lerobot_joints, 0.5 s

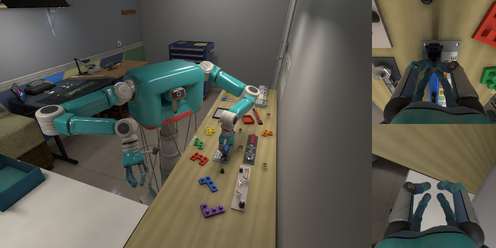R joints 35 88 -35 130 -118 77 -50, 424 -404 168, 45 -13 -88, 20 -95 24, 22, tips 0 -18 123, 17 0 123, 0 17 123, -18 0 123. L joints 64 35 -70 102 -110 89 -26, 408 106 43, 0 0 -100, -24 -97 0, 7, tips 0 9 123, 10 0 123, 0 -11 123, -10 0 123. Torso joints 469. Base. Camera 960 -577 745, -68 51 -52, 61 79 -2
{"right_j1.pos": 35.0, "right_j2.pos": 87.5, "right_j3.pos": -35.5, "right_j4.pos": 130.0, "right_j5.pos": -117.8, "right_j6.pos": 76.9, "right_j7.pos": -49.9, "right_grip.pos": 17, "right_thumb_x.pos": 0.0, "right_thumb_y.pos": -17.6, "right_thumb_z.pos": 123.0, "right_index_x.pos": 17.3, "right_index_y.pos": 0.0, "right_index_z.pos": 123.1, "right_middle_x.pos": 0.0, "right_middle_y.pos": 17.5, "right_middle_z.pos": 123.4, "right_ring_x.pos": -18.0, "right_ring_y.pos": 0.0, "right_ring_z.pos": 123.4, "left_j1.pos": 64.0, "left_j2.pos": 34.7, "left_j3.pos": -69.8, "left_j4.pos": 102.3, "left_j5.pos": -109.9, "left_j6.pos": 88.9, "left_j7.pos": -26.2, "left_grip.pos": 5, "left_thumb_x.pos": 0.0, "left_thumb_y.pos": 9.3, "left_thumb_z.pos": 122.8, "left_index_x.pos": 9.7, "left_index_y.pos": 0.0, "left_index_z.pos": 122.7, "left_middle_x.pos": 0.0, "left_middle_y.pos": -10.7, "left_middle_z.pos": 122.7, "left_ring_x.pos": -10.4, "left_ring_y.pos": 0.0, "left_ring_z.pos": 122.5, "t1.pos": 469.3, "forward.pos": 0.0, "left.pos": 0.0, "turn_left.pos": 0.0}

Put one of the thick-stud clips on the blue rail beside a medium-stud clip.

{"right_j1.pos": 35.0, "right_j2.pos": 87.5, "right_j3.pos": -35.5, "right_j4.pos": 130.0, "right_j5.pos": -117.8, "right_j6.pos": 76.9, "right_j7.pos": -49.9, "right_grip.pos": 18, "right_thumb_x.pos": 0.0, "right_thumb_y.pos": -17.2, "right_thumb_z.pos": 122.7, "right_index_x.pos": 17.4, "right_index_y.pos": 0.0, "right_index_z.pos": 123.2, "right_middle_x.pos": 0.0, "right_middle_y.pos": 17.4, "right_middle_z.pos": 123.4, "right_ring_x.pos": -17.9, "right_ring_y.pos": 0.0, "right_ring_z.pos": 123.6, "left_j1.pos": 63.3, "left_j2.pos": 33.7, "left_j3.pos": -70.6, "left_j4.pos": 101.0, "left_j5.pos": -111.0, "left_j6.pos": 87.9, "left_j7.pos": -26.5, "left_grip.pos": 0, "left_thumb_x.pos": -1.0, "left_thumb_y.pos": -7.7, "left_thumb_z.pos": 111.8, "left_index_x.pos": -13.1, "left_index_y.pos": 0.0, "left_index_z.pos": 106.9, "left_middle_x.pos": -2.0, "left_middle_y.pos": 13.3, "left_middle_z.pos": 106.7, "left_ring_x.pos": 13.3, "left_ring_y.pos": 0.0, "left_ring_z.pos": 106.7, "t1.pos": 469.3, "forward.pos": 0.0, "left.pos": 0.0, "turn_left.pos": 0.0}
